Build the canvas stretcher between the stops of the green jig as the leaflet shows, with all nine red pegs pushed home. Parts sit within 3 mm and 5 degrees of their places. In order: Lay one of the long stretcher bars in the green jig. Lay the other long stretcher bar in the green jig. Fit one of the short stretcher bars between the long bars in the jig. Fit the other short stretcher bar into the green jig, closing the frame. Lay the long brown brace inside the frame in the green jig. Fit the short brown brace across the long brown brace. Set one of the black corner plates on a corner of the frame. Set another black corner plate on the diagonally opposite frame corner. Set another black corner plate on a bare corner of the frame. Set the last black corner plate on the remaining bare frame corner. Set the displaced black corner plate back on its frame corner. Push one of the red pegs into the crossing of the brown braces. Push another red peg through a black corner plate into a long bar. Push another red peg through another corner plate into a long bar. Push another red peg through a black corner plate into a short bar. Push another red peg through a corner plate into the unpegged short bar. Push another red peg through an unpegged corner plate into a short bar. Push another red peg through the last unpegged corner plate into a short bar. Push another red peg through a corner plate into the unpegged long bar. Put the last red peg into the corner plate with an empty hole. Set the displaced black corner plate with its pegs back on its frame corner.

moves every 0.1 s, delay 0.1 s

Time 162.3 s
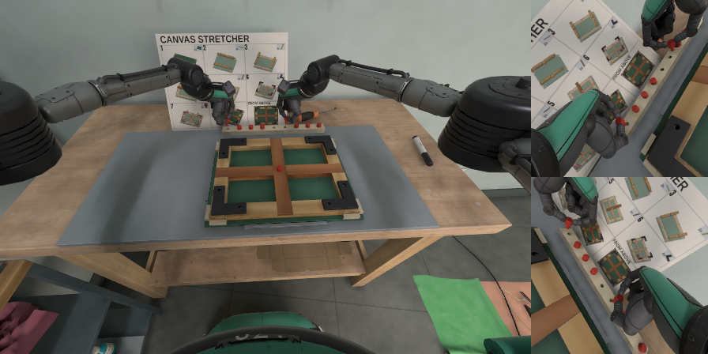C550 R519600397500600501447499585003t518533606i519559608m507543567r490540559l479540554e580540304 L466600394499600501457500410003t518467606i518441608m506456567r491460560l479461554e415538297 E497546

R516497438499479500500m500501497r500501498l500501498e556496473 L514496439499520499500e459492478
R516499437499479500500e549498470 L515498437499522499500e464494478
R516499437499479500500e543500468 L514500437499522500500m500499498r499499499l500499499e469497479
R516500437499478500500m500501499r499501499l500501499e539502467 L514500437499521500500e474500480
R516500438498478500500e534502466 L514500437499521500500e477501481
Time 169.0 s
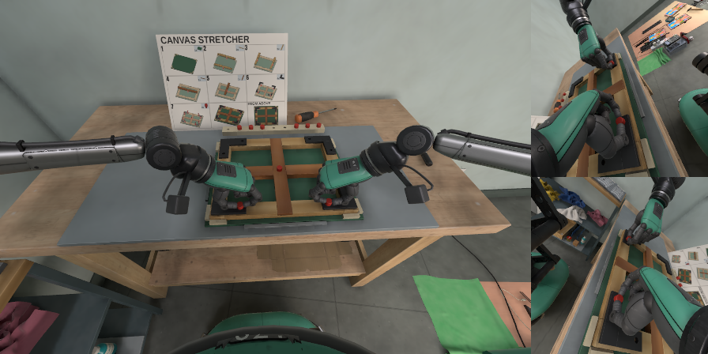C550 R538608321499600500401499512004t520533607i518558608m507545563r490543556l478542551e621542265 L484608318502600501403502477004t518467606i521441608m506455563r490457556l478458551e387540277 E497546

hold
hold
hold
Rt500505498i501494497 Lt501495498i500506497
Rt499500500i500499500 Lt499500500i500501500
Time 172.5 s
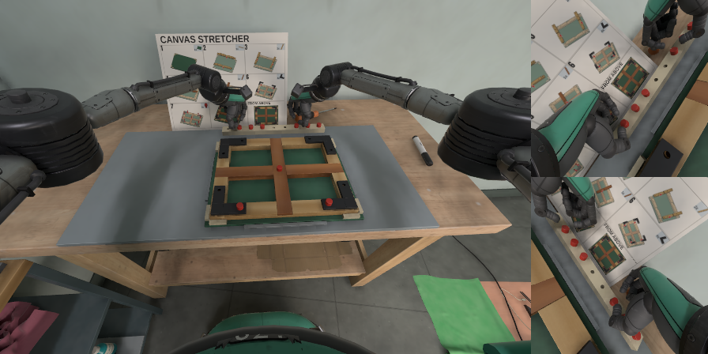C550 R528607403499600500453499588013t517527607i517567608m507543574r490540566l479539560e574545306 L475608400500600499463499407013t518473606i518433608m506457574r490460566l479461560e433544302 E497546

hold
hold
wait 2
R501503499 L500503500
R501506499 L500506500501500500500
R501508500500500499500 L500508500
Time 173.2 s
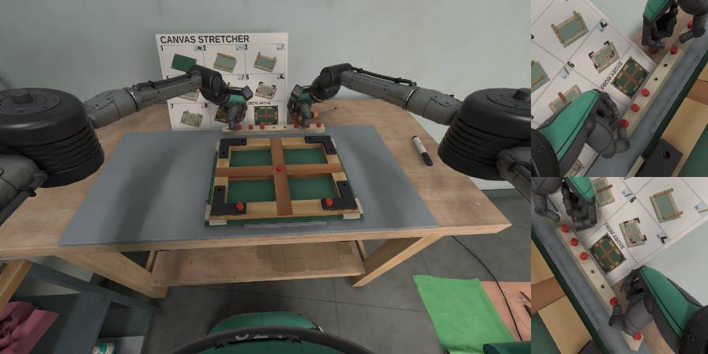C550 R528608403499600501453499588013t517527607i517567608m507543574r490540566l479539560e574546306 L475609400500600500463500407013t518473606i518433608m506457574r490460566l479461560e433545302 E497546

R500508500 L500508500
R500508500 L500507500
R500506500 L500506500
hold
hold
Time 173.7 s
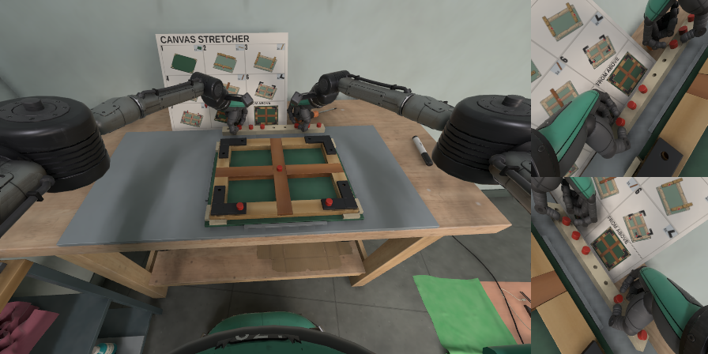C550 R528612403500600501453500588013t517527607i517567608m507543574r490540566l479539560e573548306 L475613400500600500463500407013t518473606i518433608m506457574r490460566l479461560e434547302 E497546

hold
R500500499
Rt500503500i500497500 Lt500497500i500503500
Rt500505500i501495500 Lt500495500i501505500
Ri501495500 Li501505500
Rt500503500i501495500 Li501505500
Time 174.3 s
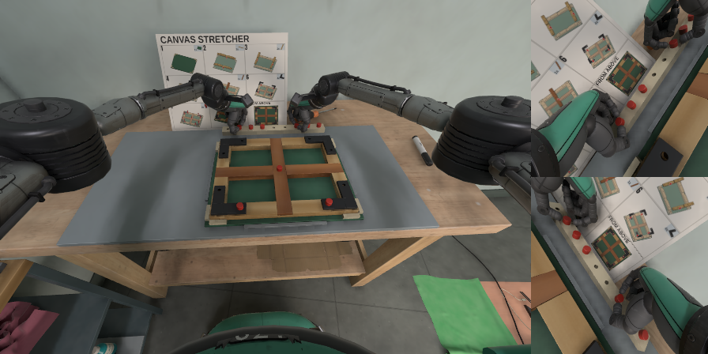C550 R528612403500600501453499588007t517531607i518562608m507543574r490540566l479539560e573548306 L475613400500600501463500407007t518469606i518437608m506457574r490460566l479461560e434547302 E497546

R500499500t500502500i500495500 Lt500498500i500505500
Ri500495500 Li500505500
Rt500500499i500498499 Lt500501499i500502498
Rt501504497i501495496m500500498r500500497l500501498 Lt500496497i501505496m500500498r500500498l500499498
Rt501509495i502491494m500500497l501500497 Lt501491495i502508494m500500497r500500497l500500497
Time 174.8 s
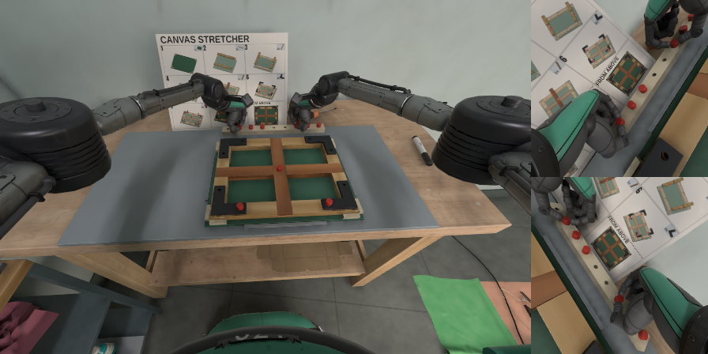C550 R528612403500600501453500588005t517532606i518559608m507543573r490540566l478539559e573548306 L475613400500600501463500407005t518469606i518441607m506457574r490460566l479461559e434547302 E497546

Rm500500497r500500497l501501497 Lt501490496i502508496m500500497l501500497
R500498499t501510495i502489494m500500497r500500497l501501497 L501498499t501490496i502511495m500500497r500500497l501500497
R500490499m500500497r500500497 L500490499m500500497r500500497
R501481498m500500497r500500497l500500498 L500481498m500500497l500500498
R503470492500498500500i502488494m500500497r500500497l500500498 L499470492500502500500m500500497r500500497l500500498
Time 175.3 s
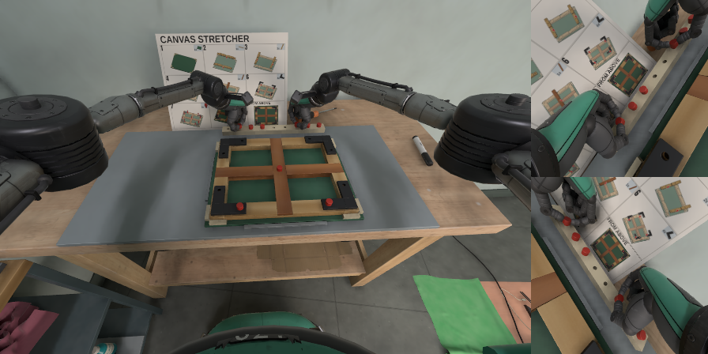C550 R528608402500600501453499588003t518533606i518559608m507543568r490540561l479540555e575546305 L475609400500600501463500407003t518467606i519441608m506456569r491460561l479461555e432545302 E497546

R506465482500494500500e528481492 L498466482500505500500e471477495
R513474464500488500500m500500497r500501497l500501498e544484483 L496474464500512500500t501490495m500500497r500499497l500499498e454478488
R519488448499482500500e555492473 L495487446499518500500e445485479
R522498439499480500500e555499467 L494496437499520500500m500500497l500499498e445493475
R521499438499479501500t500510495m500501498r499501499l500501498e549501463 L494499436499521499500m500499498r499499499e451496472
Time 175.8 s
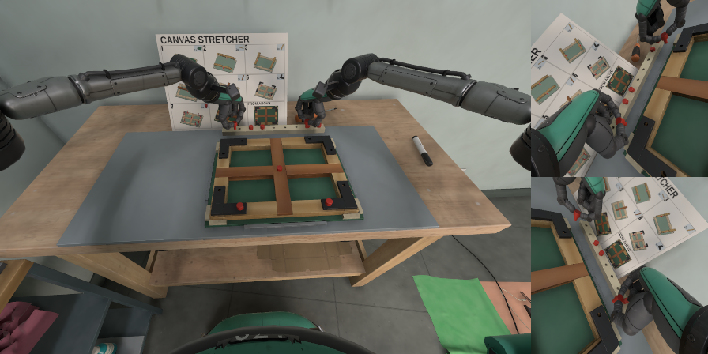C550 R535598382501600501434499575003t518533606i518559608m507543565r490541557l479541552e598540295 L473598380499600501443501418003t518467606i519441608m506456565r491459558l479460552e408536294 E497546

R521500438499479501500e542502463 L494500436498521499500
R521500439499479500500e537501461 L494500436498521500500
R521501439498479500500m500501499r500501499 L494501436499521500500m500499499r500499499l500499499
R521500440498480500500 L494500439499521500500
R519502445499481500500 L494502444498519500500
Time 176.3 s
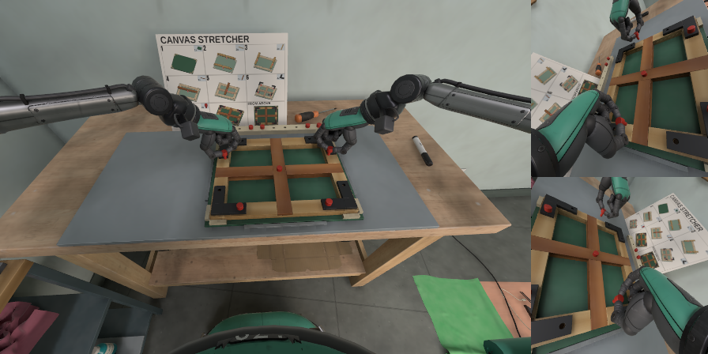C550 R546598350500600501411500546004t517533606i518559609m507545563r490542556l478542550e617540274 L470598347500600501417500445004t518467606i519441608m506455563r490458556l478459551e389536278 E497546

R516504454499484501500 L495504453499516500500
R511510468498489501500 L497510467499511500500e489502485
R507514481499493500500 L499514481499506500500
R503511492 L499510493499503500500
R501504498499499500500 L499505498
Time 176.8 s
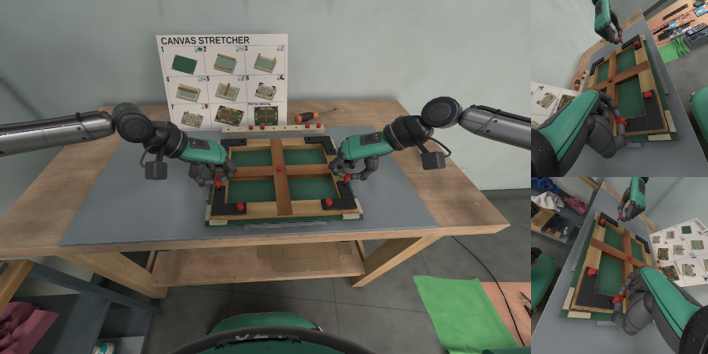C550 R551603335500600501404500529004t517533606i518559609m507545563r490543556l478542550e622541263 L469603331499600501408500460004t518467606i519441608m506455563r490458556l478458551e383538271 E497546

hold
L500499500499500500500
R500500500
hold
L500500500
hold
